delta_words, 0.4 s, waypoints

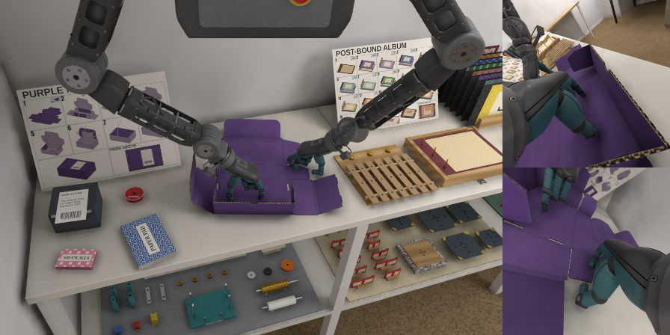R 198 910 1017, -7 100 2, -96 -7 29, 27, tips 17 19 106, 16 77 107, 6 44 74, -10 40 66. L 8 891 881, 1 100 -1, -100 0 -7, 49, tips 16 -2 125, 15 -90 126, 7 -43 74, -10 -40 66. Base. Camera 908, 2 66 75, 100 -3 0

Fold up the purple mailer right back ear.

R left 8 down 3 near 1 tipaway 0 open 1t499498501i500499501m500500499r500500500 L left 8 down 12 tipleft 1 close 15t503490500i501510500m500500500r500500500 B500500500
